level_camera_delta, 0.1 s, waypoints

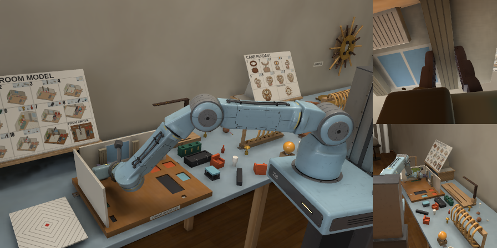R -255 635 1023, -57 27 78, -81 -1 -59, 27. Base. Camera 702, 3 40 92, 100 -7 0

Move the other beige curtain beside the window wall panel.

R500500500501500500510 B500500500
